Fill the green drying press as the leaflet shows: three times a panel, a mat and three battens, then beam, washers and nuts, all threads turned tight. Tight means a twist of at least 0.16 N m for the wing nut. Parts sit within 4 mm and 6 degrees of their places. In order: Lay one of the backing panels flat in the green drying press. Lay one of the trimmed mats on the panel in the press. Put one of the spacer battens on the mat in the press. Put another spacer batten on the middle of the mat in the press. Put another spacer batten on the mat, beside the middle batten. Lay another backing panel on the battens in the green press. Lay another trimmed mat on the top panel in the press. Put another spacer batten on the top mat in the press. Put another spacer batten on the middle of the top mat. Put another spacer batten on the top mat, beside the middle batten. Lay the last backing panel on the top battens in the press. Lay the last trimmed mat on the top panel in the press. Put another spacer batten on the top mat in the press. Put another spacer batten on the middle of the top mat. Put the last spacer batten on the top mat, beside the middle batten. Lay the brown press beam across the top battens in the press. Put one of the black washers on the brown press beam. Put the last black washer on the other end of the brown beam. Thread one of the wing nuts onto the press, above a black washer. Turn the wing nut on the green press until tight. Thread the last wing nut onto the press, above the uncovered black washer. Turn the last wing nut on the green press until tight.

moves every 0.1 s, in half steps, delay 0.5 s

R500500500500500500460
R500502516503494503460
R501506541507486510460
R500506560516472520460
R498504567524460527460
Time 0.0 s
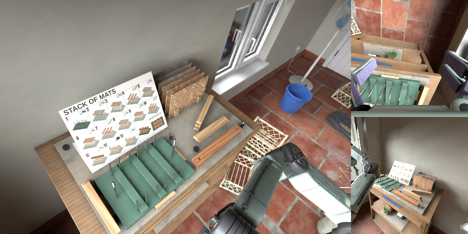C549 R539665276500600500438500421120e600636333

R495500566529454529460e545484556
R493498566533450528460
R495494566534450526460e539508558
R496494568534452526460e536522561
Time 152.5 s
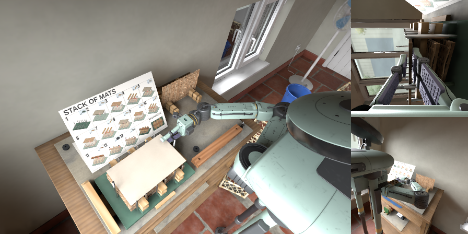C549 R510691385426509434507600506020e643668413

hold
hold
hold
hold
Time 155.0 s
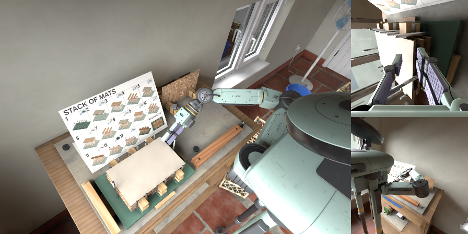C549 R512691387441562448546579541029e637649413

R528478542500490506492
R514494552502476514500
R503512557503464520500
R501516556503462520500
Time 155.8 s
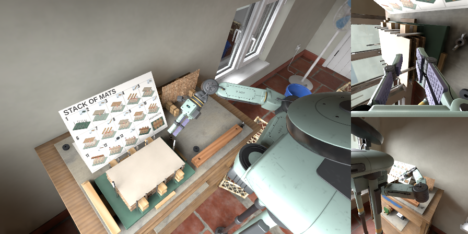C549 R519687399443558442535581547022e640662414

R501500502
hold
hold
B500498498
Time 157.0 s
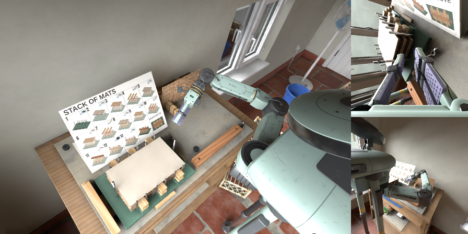C549 R528689418449553433514583554021e642671425

B507472467
B505478473
B503487484
B501495494
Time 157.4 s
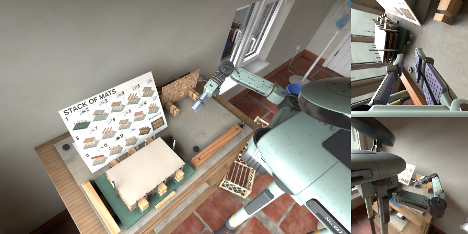C549 R554689442440553440521583552021e667671434

hold
hold
hold
hold
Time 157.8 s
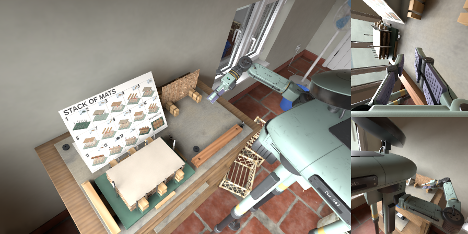C549 R572689456435553445525583550021e684671438

R502498522504492507500
R505498548509484516500
R509498568516476527500
R513498577521470538500
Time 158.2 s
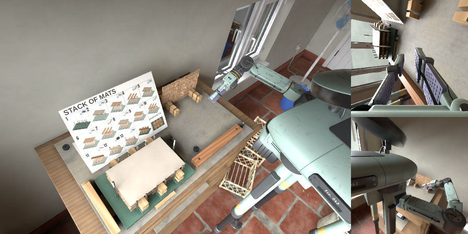C549 R571689456436553445525583550021e684671438

R512494582523468545500
R508492583523470545500
R513490571525466539500
R519490555526460534500
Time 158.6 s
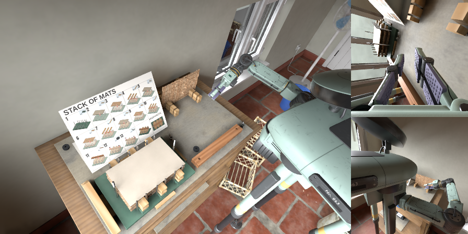C549 R573689465436550441510581557021e679676443

R517490545525456537500
R509492539521460538500e427486535
R493494541517472545500e437478528
R475494544513486553500e446484521
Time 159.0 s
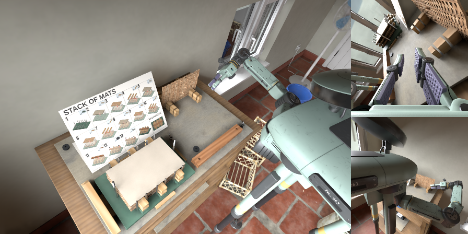C549 R576687483438539432465564568021e666685452

R457498545507502556500e456510514
R445500542503512555500
R446500536502518551500
R449500527502520543500
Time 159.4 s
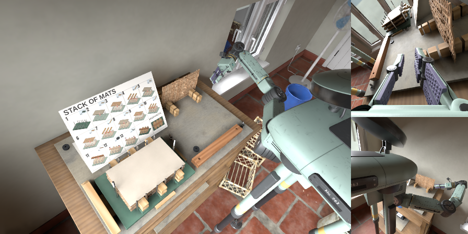C549 R577685491446533423435542564021e651683460

R457500516500516529500
R466500505501510518500
R481498499501506510500
hold
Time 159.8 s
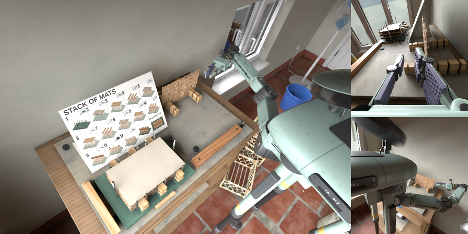C549 R567685500432511427428511569021e642689462

hold
hold
hold
hold
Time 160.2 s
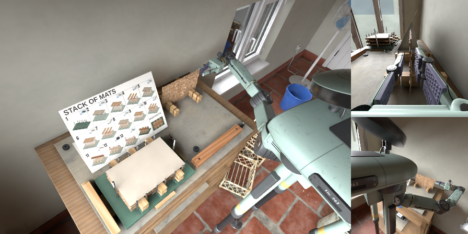C549 R560685502425500433433499575021e641695461

R500502500
R499502498
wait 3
R486500487
R473500476
